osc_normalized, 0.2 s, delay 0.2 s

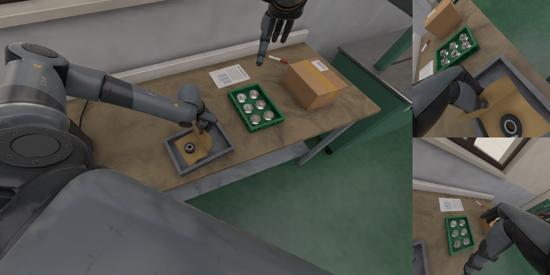R 584 64 1265, 0 0 -100, 100 0 0, 96, tips 17 -13 122, 29 106 123, 6 107 125, -18 107 121. L 482 206 908, -23 19 -96, -76 58 29, 0, tips 16 -36 125, 24 -52 125, 6 -51 125, -13 -49 122. Camera 113 27 1545, 47 21 -86, 41 -91 0

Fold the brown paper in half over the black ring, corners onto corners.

[0.000, 0.000, 0.000, 0.000, 0.000, 0.000, -1.00, 0.000, 0.000, 0.000, 0.000, 0.000, 0.000, 0.000, 0.000, 0.000, 0.000, 0.000, 0.000, -0.090, 0.059, 0.017, -0.118, -0.165, 0.002, 1.00, 0.000, 0.000, 0.000, 0.000, 0.000, 0.000, 0.000, 0.000, 0.000, 0.000, 0.000, 0.000]
